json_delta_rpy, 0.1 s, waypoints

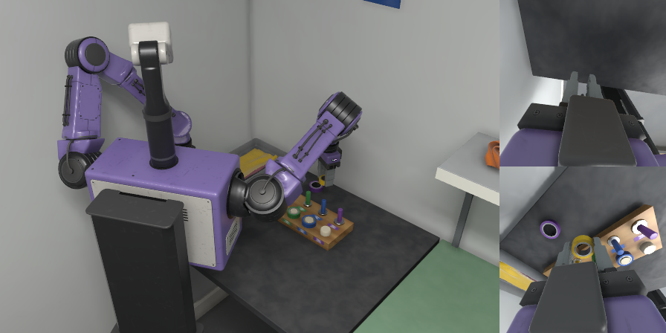R 565 -327 109, 1 0 -100, -81 -58 0, 41. L 361 100 168, 0 0 -100, -48 -88 0, 20. Base. Camera -874 -491 1159, 79 24 -57, 28 -96 -2

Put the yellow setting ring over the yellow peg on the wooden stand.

{"right": {"position": {"x": -31.2, "y": 50.8, "z": 2.1}, "rotation": {"roll": 0.0, "pitch": 0.1, "yaw": -13.3}, "grip": 0.35}, "left": {"position": {"x": 0.0, "y": 0.5, "z": -0.3}, "rotation": {"roll": 0.4, "pitch": -0.2, "yaw": 0.0}}, "base": {"forward": -0.4, "left": 0.0, "turn_left": 0.0}}
